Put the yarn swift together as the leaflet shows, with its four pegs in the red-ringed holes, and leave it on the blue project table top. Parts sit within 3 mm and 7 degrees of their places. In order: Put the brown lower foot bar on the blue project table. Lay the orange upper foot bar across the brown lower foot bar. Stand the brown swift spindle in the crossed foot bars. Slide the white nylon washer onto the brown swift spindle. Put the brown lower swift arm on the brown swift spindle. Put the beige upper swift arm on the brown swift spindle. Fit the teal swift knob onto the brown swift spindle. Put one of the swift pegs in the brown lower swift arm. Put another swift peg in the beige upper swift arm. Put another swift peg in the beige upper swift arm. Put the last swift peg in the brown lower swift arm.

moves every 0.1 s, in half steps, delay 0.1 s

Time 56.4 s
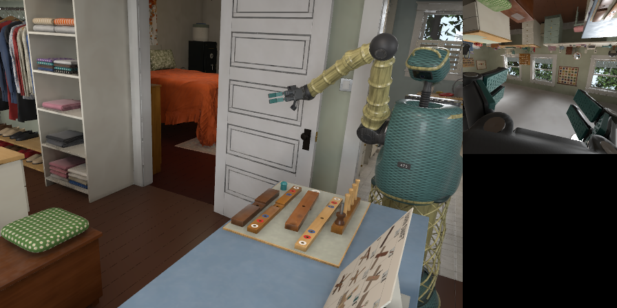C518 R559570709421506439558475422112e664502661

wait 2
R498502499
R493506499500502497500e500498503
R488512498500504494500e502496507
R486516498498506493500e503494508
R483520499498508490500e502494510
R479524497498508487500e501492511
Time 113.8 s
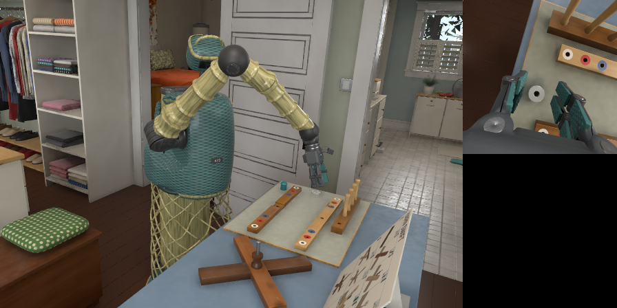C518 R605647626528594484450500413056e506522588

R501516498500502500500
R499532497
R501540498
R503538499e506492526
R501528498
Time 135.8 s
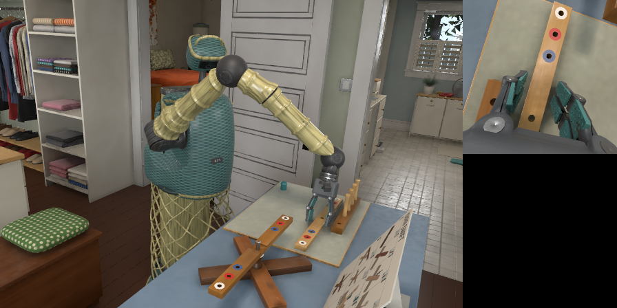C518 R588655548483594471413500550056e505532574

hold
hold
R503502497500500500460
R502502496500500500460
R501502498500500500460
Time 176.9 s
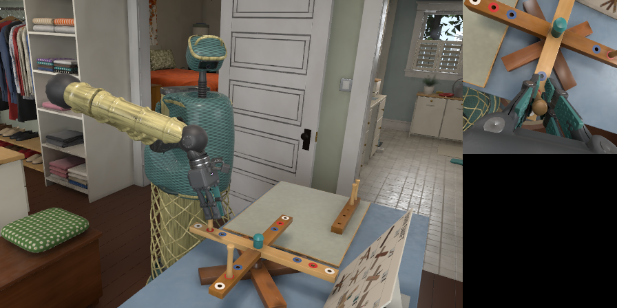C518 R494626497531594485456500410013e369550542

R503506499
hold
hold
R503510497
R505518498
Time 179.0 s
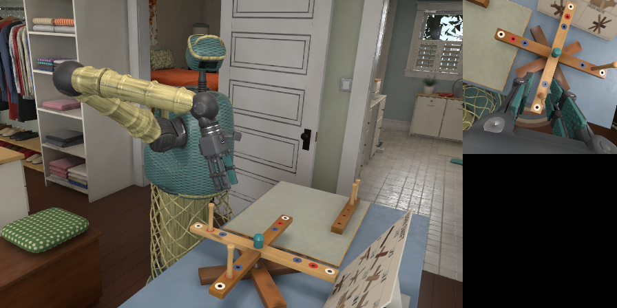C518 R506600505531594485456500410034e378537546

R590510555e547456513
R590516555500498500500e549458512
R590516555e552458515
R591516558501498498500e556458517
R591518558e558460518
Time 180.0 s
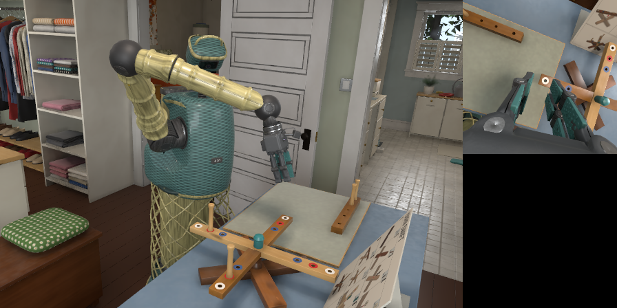C518 R555607537531594485457500410034e426520548

R590516555501498498500e570470534
R590516555e571472536
R592516556e573474539
R592516556e572476541
R590516555e571478543
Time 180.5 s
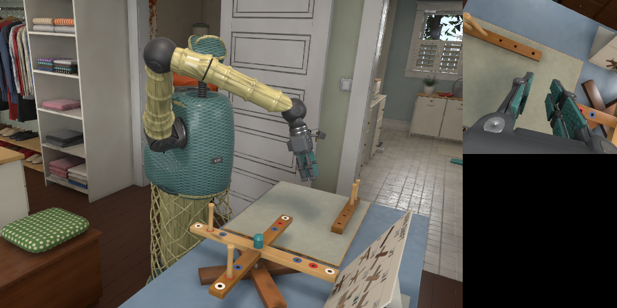C518 R580611553531594485458500409034e452519553

R590516555500498500500e570480545
R590516555e571482549
R590516555e568486550
R590516555e567488552
R590516555499498497500e566490554
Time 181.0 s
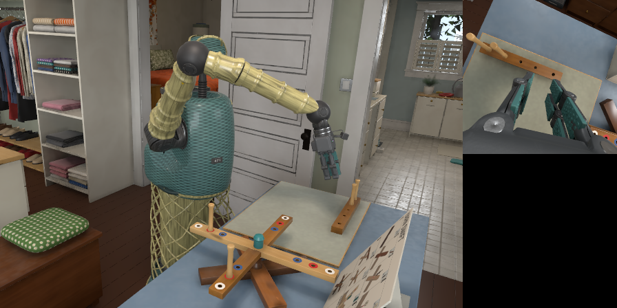C518 R604615569531594486459500409034e477521562

R590516555e566494554
R592516556e566496556
R590516555e565498558
R581526549
R570534540
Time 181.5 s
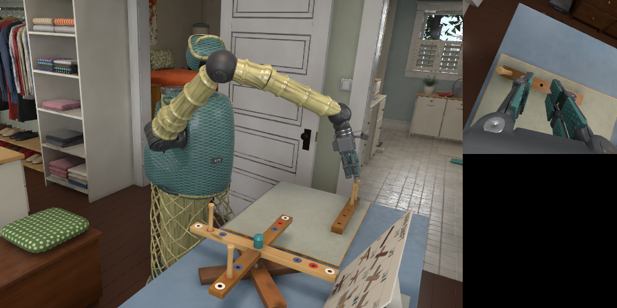C518 R628619585531594486460499409034e500528573

R544538525501498498500
R518538508
R503526497
R500512496
hold
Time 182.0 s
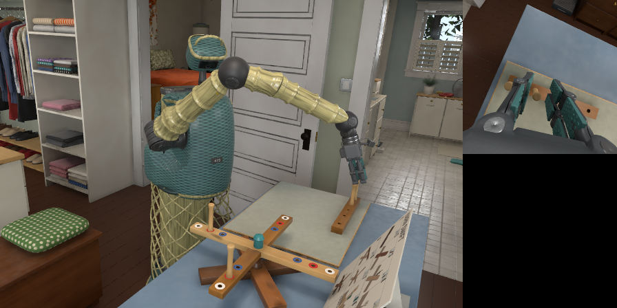C518 R633626589532594486460500408034e507532575

hold
R502520496e487480510
R500538496501500498500
R502554496
R503558499
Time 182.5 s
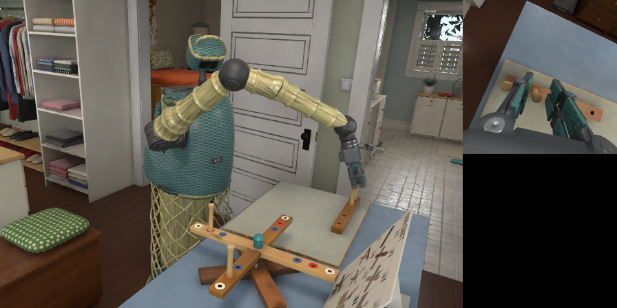C518 R633633588533593486460501408034e508535574

R502556501
R501548498e500488515
R501532498
R502516496
hold
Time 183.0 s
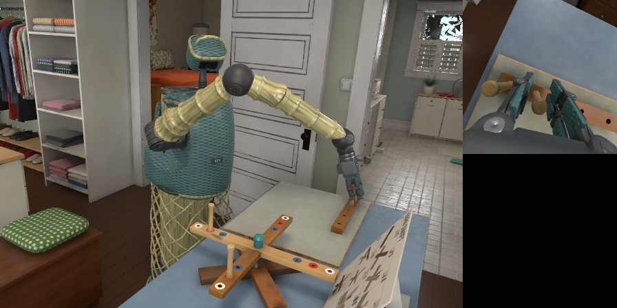C518 R633643588533593486460501408034e511538574

hold
R503502499500500500466
hold
hold
hold
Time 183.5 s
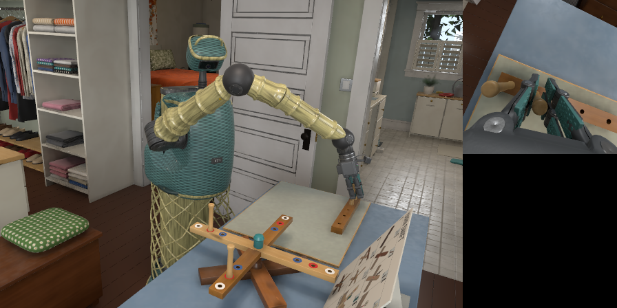C518 R633643589533593486460500408013e511538574

hold
hold
R503486497
R502464496
R499438493
R496422488e456446507
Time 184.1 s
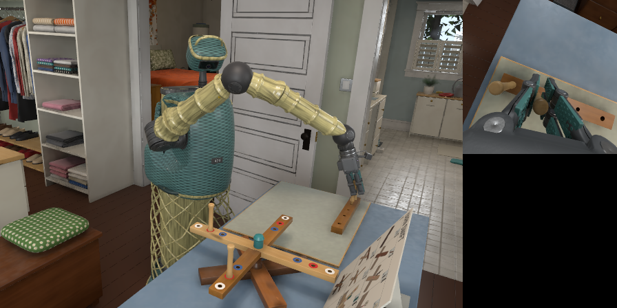C518 R633635588533593486460500408013e508535575

R489418469e446448495
R477424447e436450488
R466446425502500501500e429458477
R457470411e427466467
R456488403e427472463
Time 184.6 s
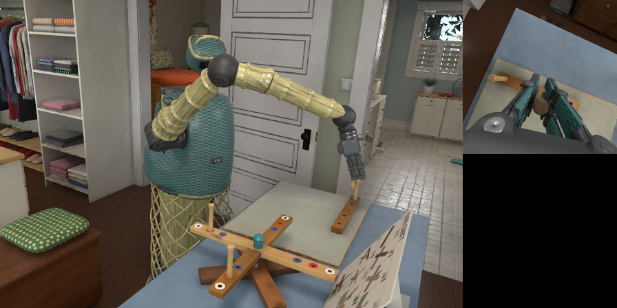C518 R625617572533593486460501408013e495530565

R454494403e428476465
R454494403e429480468
R454494403e428482470
R454494403e429482472
R454494403e429484472
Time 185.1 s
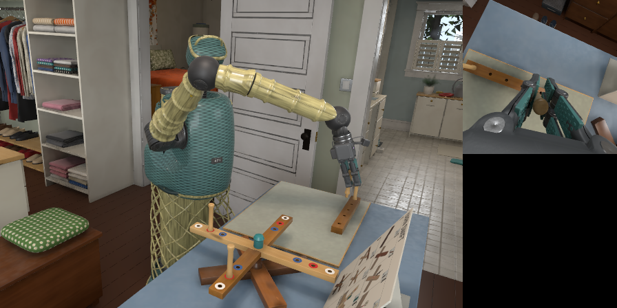C518 R612615546533593487460501408013e479532552

R454494403e430486475
R454494403e432488476
R454494403499502502500e433490478
R454494403e435490479
R455494401e434492481
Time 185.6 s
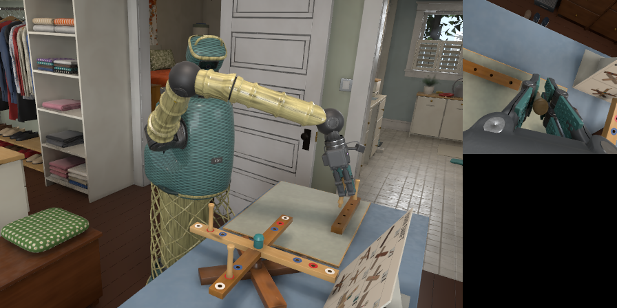C518 R598612519533594486460501408013e466537542

R454494403e436492482
R454494403e439494485
R456494403e441494486
R456494403e443496487
R455494401499500502500e446496488
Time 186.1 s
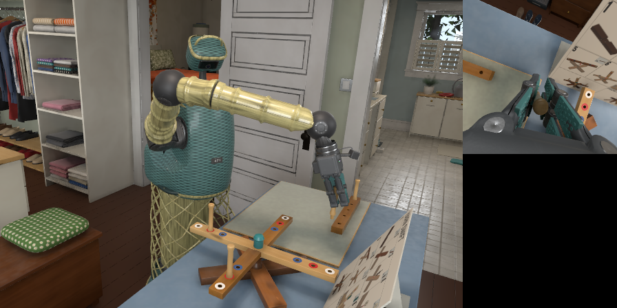C518 R585609493533593486460501408013e455544534

R453496400e448498489
R454494403e450498490
R455494401e452500491
R458500404e458500491
R464524420e461502490
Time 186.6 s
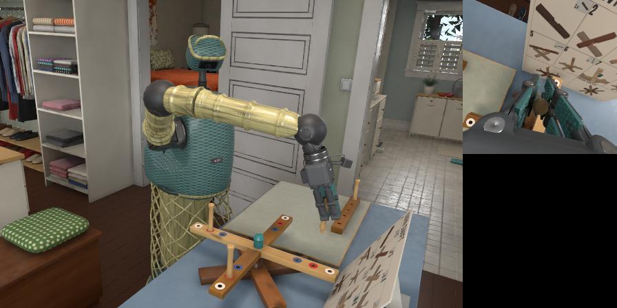C518 R571607466532594487460501408013e451552528

R474548439e461504490
R486558462e462500493
R496556483
R502540496
R503522497
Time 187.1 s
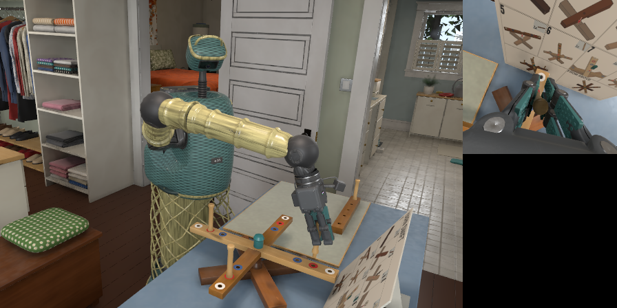C518 R567620458532594486460500408013e449559525

R502512496
R502510496
R503508497
R503506497
hold
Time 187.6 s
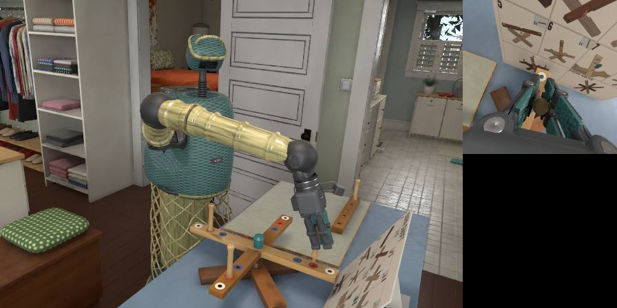C518 R567621458532594486460500408013e449559524

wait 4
R504502495
hold
hold
hold
R502512496499500497500
R502520494500500496500
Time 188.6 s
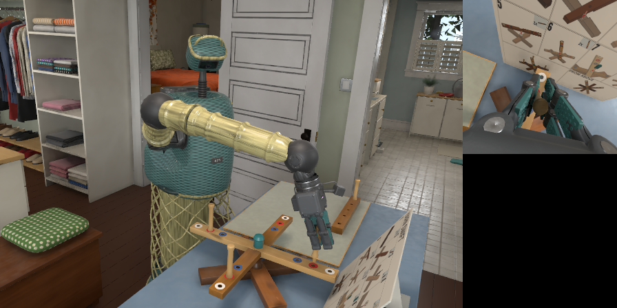C518 R567622458533593486460500408013e449560524

R502522494
R502516494
R503512497
R503510499
R502510496
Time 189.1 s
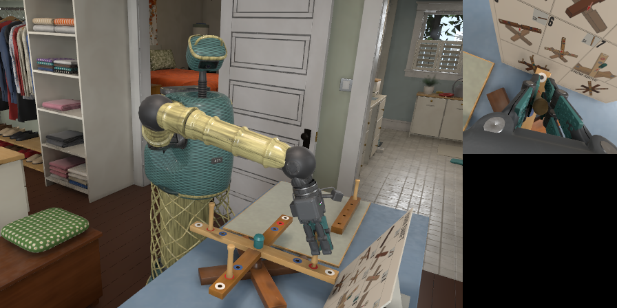C518 R567625457534593486460501408013e448561524

hold
hold
R503502497
R503500497498500499500
R503492497
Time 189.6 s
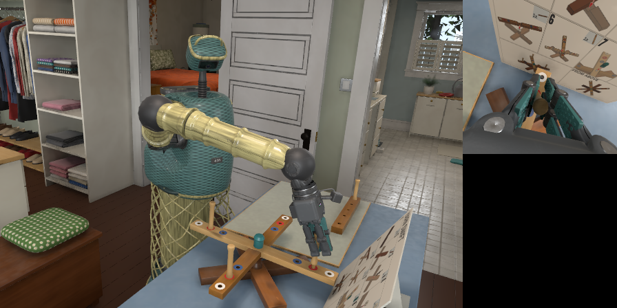C518 R567626457534593486460501408013e448561524

R503486497
R503490497
hold
hold
hold
hold
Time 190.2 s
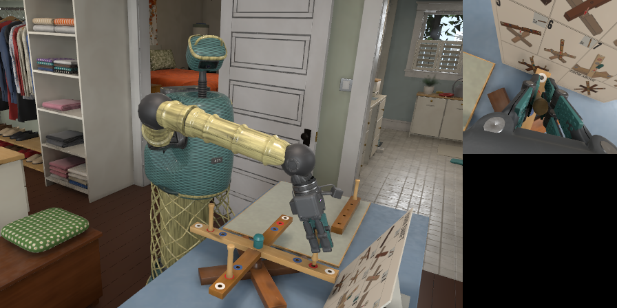C518 R567623457535593485460500408013e448560524

R502504496
R502506496
R502508496
R502512496
R502514496
R502514496e466480503
hold
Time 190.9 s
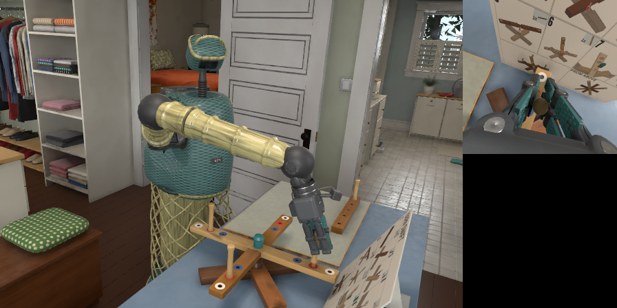C518 R567625457535593485460500408013e447561523

hold
hold
hold
R503512499
R504518500
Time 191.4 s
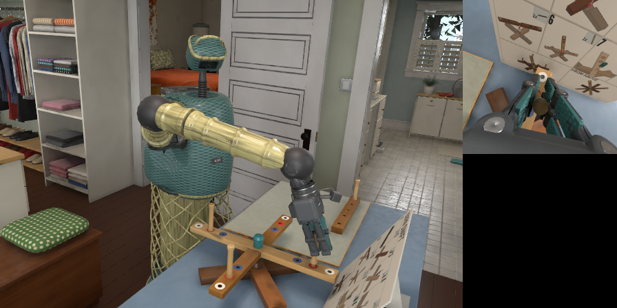C518 R567626457535593485460500408013e447561523

R503516499
R503510497502500501521
hold
R503504497500500500500
hold
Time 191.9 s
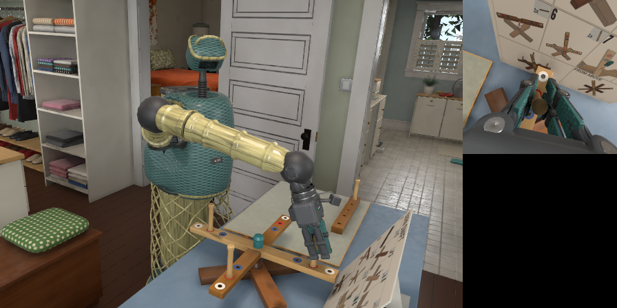C518 R567628458534593486460501408034e447562523

hold
hold
hold
R503484497
R503460497
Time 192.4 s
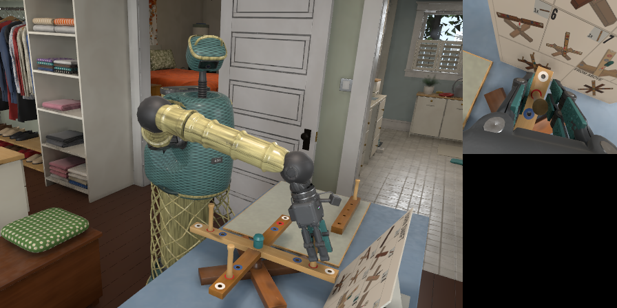C518 R567627458535593485460501408034e447561523

R503430497
R504412500e471442523
R511404511e474436526
R520408530e479430530
R536438559e480430533
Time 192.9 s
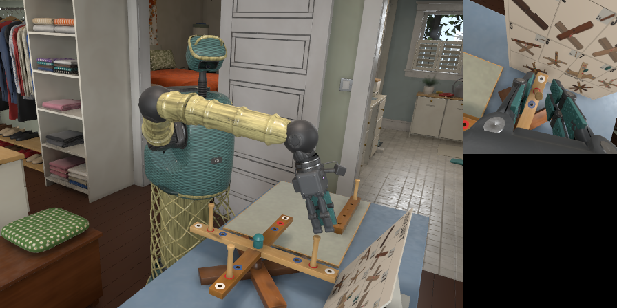C518 R569603462535593486460501408034e449552528

R548470581499502502500e483432534
R552500589e486438533
R552514593e489442532
R553518596502502501500e493446532
R553518596
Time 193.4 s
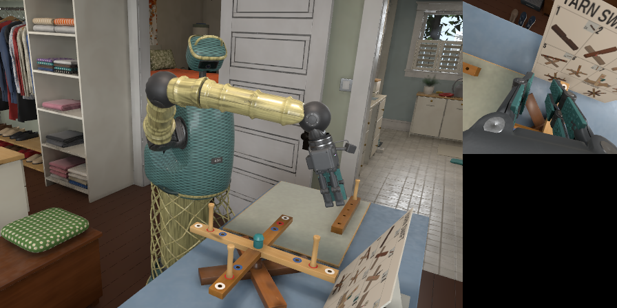C518 R582601487533593484458500409034e453542534

R554518594
R552518593e508450538
R554518594e512452540
R552518593500502500500e515452541
R553518596
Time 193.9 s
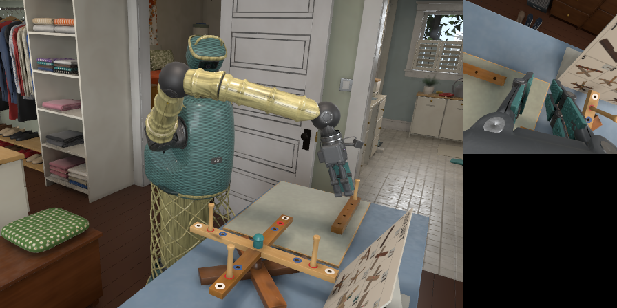C518 R596606514533593484457500410034e463536542

R553518596
R554518594502500501500e527456548
R552518593502502501500e527460548
R552518593e530458552
R553516596e534458558
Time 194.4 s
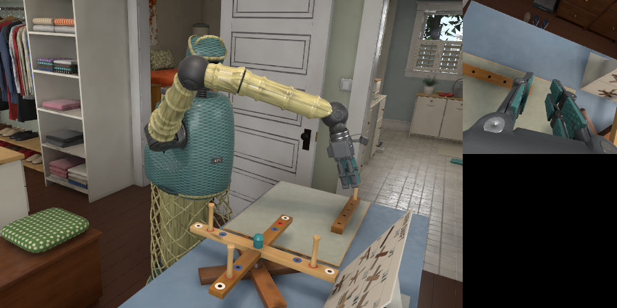C518 R610610541532593484456500410034e477531552

R555518597e535460560
R553520596e538464564
R552518593500502500500e538464566
R551516595e539468566
R552516598e540470569
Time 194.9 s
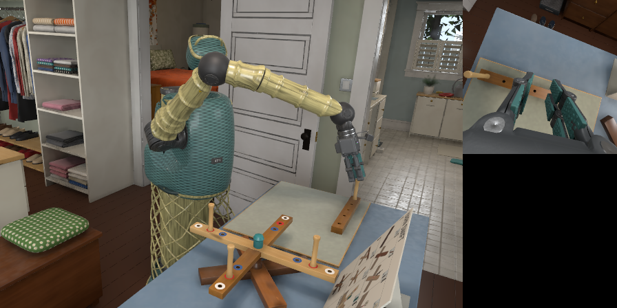C518 R624614568532593483455499411034e493528566

R553518596502502501500e542472572
R554518594e541476573
R552520593e541480573
R548526587e537484572
R542532576e533486566
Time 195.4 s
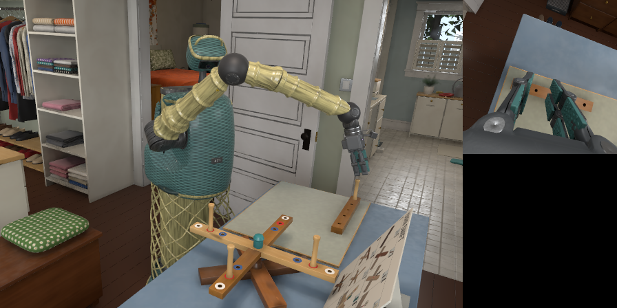C518 R637619595531594483454500411034e509530582

R526540546e519486547
R513542516e504484526
R504528502e493480517
R502512496e487474516
Re484472517
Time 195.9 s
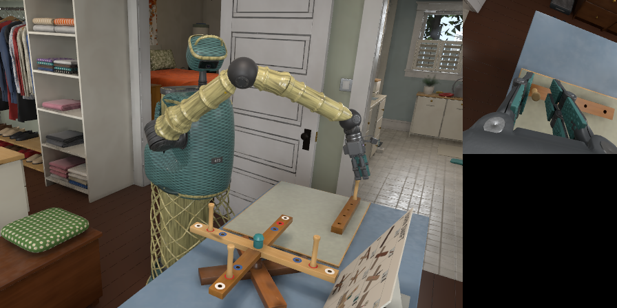C518 R641627601531594484454500411034e515533586

hold
R502502496500502500500
hold
hold
R503504499
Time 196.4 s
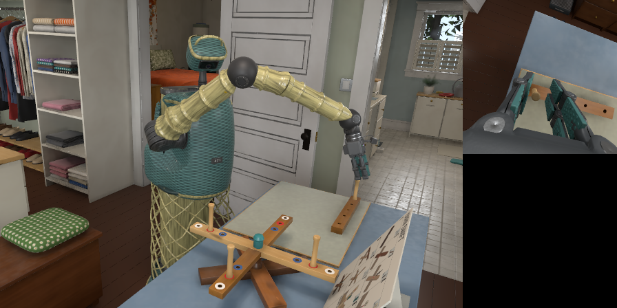C518 R641627601531594483453500412034e515533586

hold
hold
hold
R501504498
hold
hold
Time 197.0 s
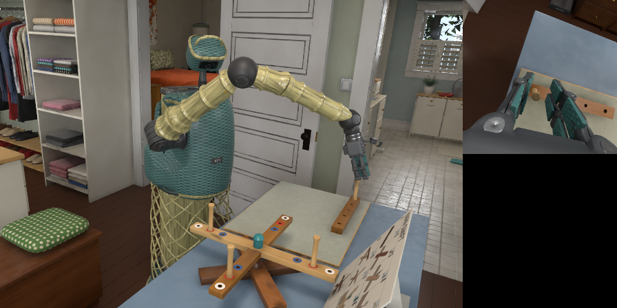C518 R640627601531594483453500412034e515533586

R503502499
R503512499
R503526499501498498500
R503542499
R501554498e498490510
R502556501
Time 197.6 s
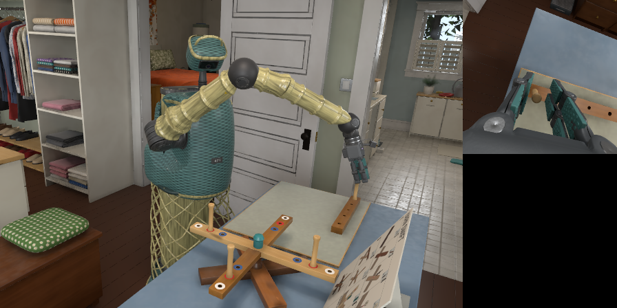C518 R640633601532593484454500411034e517535586

R503550499
R503538499
R501520498
R501508498
hold
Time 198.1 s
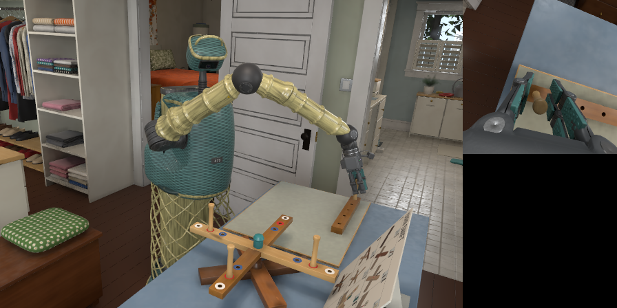C518 R640643601532593484454500411034e519538586

R503502499502500501466
hold
hold
hold
hold
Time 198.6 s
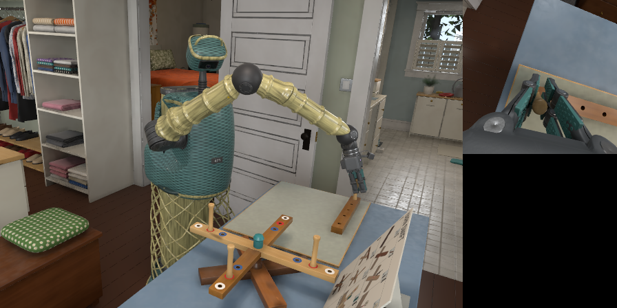C518 R640643602532594484454501411013e519538586

hold
R503486497
R502466496
R498440495e464448513
R493424491e455442509
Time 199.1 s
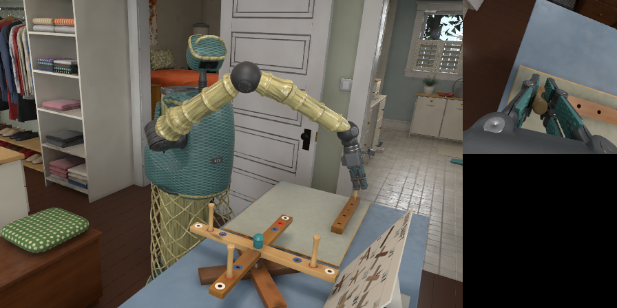C518 R640635601532593484454501411013e516535585

R480420476500500500500e442436499
R465424459e428434490
R446448443e420438479
R434474431e415444471
R430490425e412450467
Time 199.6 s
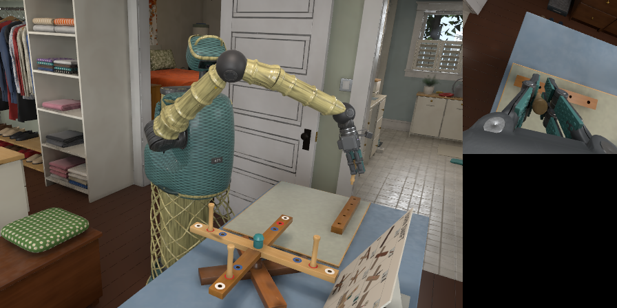C518 R628618589533593484454501411013e501525577

R428496424e412456467
R426498423e410458471
R428498424e409460473
R428498424e409466473
R428500424e409468475
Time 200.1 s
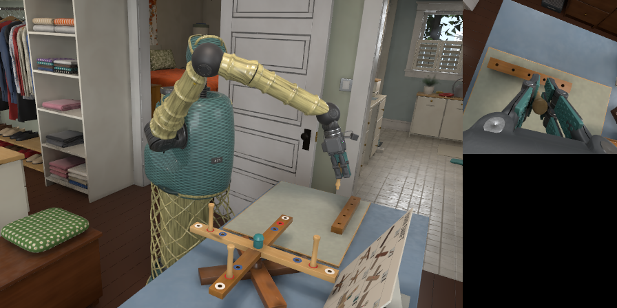C518 R607616569533593484454501411013e480521563

R427500426e407472478
R428498424e406474480
R426498423e405478479
R427498426e404480481
R428498424e404482486
